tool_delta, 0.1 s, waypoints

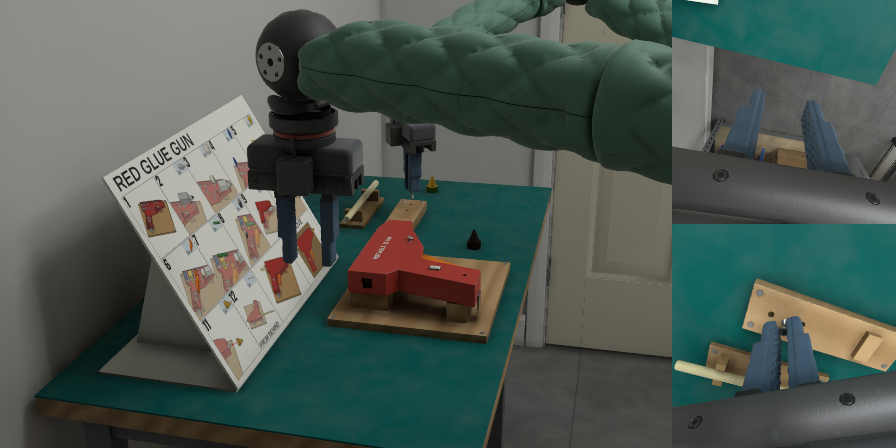R 120 533 1582, 0 100 0, 27 0 -96, 8. L -40 381 915, 0 100 0, 96 0 -28, 32. Base. Camera 594, -1 36 93, 100 3 0

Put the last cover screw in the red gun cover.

R486570476500500428492 L499500501500501502500 B500500500
